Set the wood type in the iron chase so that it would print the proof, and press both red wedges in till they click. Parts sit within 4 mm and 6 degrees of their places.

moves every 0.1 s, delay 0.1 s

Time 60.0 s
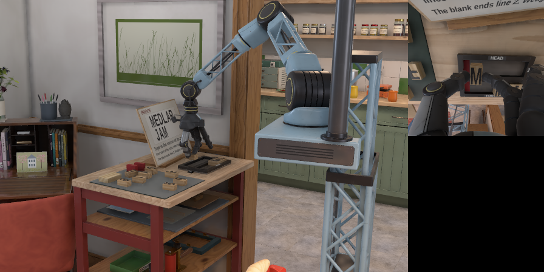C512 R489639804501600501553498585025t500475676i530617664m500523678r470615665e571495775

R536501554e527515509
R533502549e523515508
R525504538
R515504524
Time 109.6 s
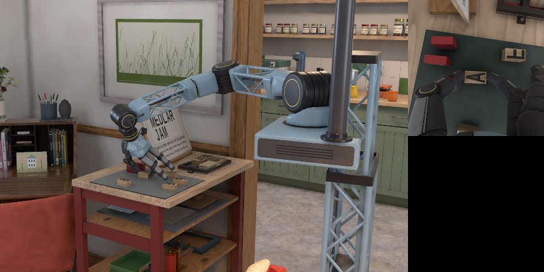C512 R440648758523588542589498455047t500463676i530617663m500533678r470620661e525552774

R505478504e508490504
R514477512500501500500
R526484524500502499500
R539492535500502499500
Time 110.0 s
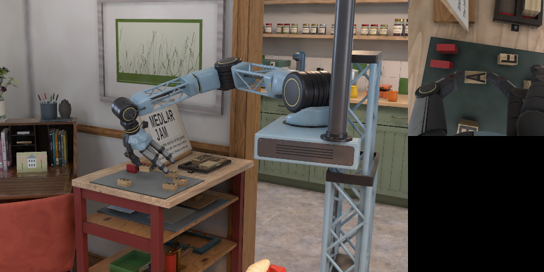C512 R442641760523588542589498455047t500463676i530617663m500533678r470617663e528548776

R547497541500502500500e551494520
R551499544500503500500
R551500545500503500500
R550500545500503499500e555491513
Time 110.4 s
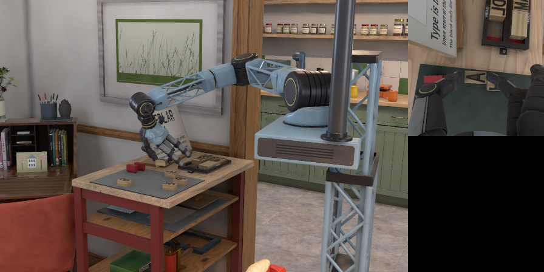C512 R459639776524588541588498452047t500463676i530617663m500533678r470616664e547545784

R551500544500503499500e553493510
R549501544500503499500e552496508
R545502540500503500500
R535503531
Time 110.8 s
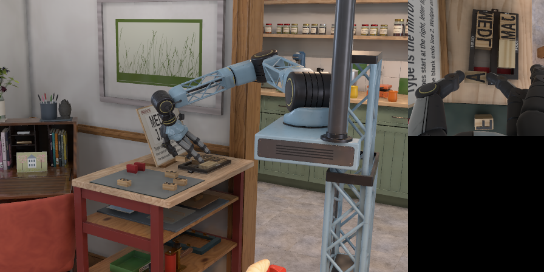C512 R479639794526588540586498449047t500463676i530617663m500533678r470616664e569542788

R523504519
R510503509
R503501503500501499500
hold
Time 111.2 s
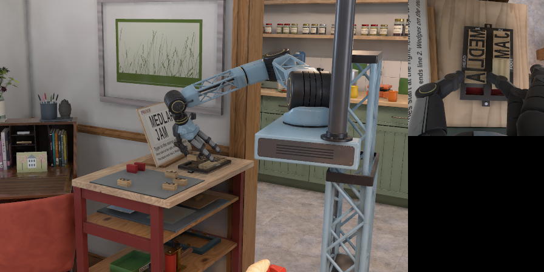C512 R489641803526588540585498448047t500463676i530617663m500533678r470616664e579540789

hold
hold
hold
R499500499
R499500498
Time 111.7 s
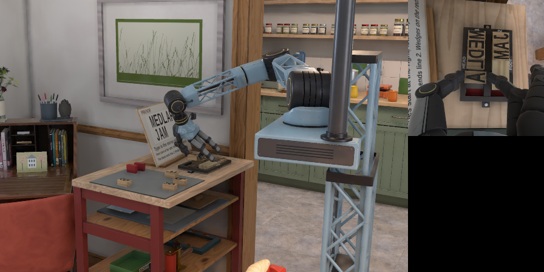C512 R489640804527588539585497447047t500463676i530617663m500533678r470616664e579540789

R499500498
hold
hold
hold
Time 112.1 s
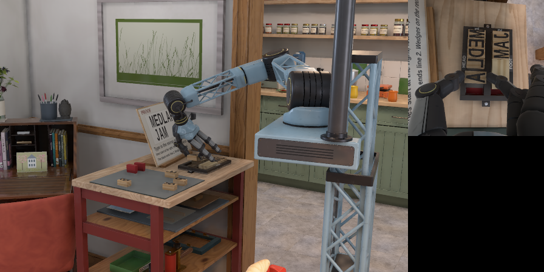C512 R489640803528588539585497447047t500463676i530617663m500533678r470616664e578540789

R501503502499499499500
R503507503498498498500
R502509503498498497500
R501509501
R499508500e498509501
